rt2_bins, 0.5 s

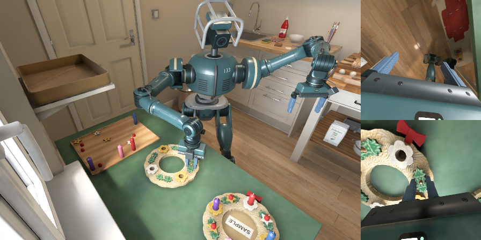R 539 -143 37, 0 0 -100, 32 95 0, 25. L 408 349 236, 0 0 -100, 0 -100 0, 110. Base. Camera 1138 -190 705, -82 0 -58, 0 100 -1

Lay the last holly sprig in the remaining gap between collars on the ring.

0 127 129 127 128 128 128 218 128 128 128 128 128 128 0 128 128 128
